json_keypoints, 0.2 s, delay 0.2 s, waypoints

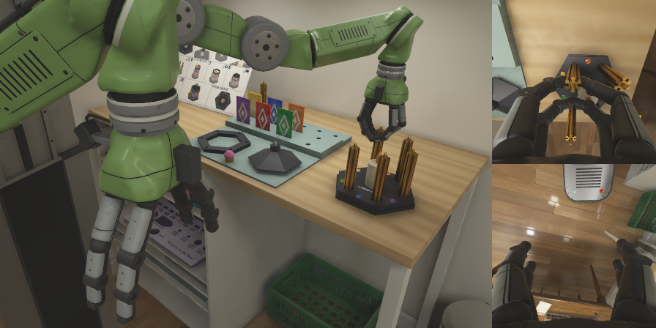R 362 -140 225, 0 0 -100, 0 100 0, 126, tips 18 -74 147, 18 74 147, -18 74 147, -18 -74 147. L 484 536 131, -2 2 -100, 96 -28 -2, 13, tips 18 13 145, 18 -16 146, -18 -5 142, -18 4 142. Base. Camera 586 -384 501, -40 79 -46, 89 45 1
{"right": {"points": [362.6, -139.4, 345.3, 362.3, -212.6, 225.4, 362.3, -66.5, 225.2], "thumb": [18.4, -73.8, 146.7], "index": [18.4, 73.6, 146.7], "middle": [-18.4, 73.6, 146.7], "ring": [-18.4, -73.6, 146.7]}, "left": {"points": [486.8, 533.6, 250.7, 500.3, 531.0, 130.4, 468.4, 540.2, 131.1], "thumb": [18.1, 13.0, 145.5], "index": [18.4, -16.2, 145.7], "middle": [-18.4, -4.9, 142.4], "ring": [-18.4, 4.2, 142.0]}, "base": [0.0, 0.0, 0.000]}

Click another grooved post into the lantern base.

{"right": {"points": [362.5, -139.5, 345.3, 362.4, -212.5, 225.3, 362.4, -66.4, 225.3]}, "left": {"points": [485.8, 533.7, 245.6, 493.1, 532.2, 125.4, 473.9, 537.8, 125.9], "thumb": [18.6, -20.0, 125.0], "index": [20.4, 30.8, 111.7], "middle": [-18.4, 30.5, 115.2], "ring": [-18.4, -30.8, 114.8]}, "base": [-0.1, 0.1, -0.001]}
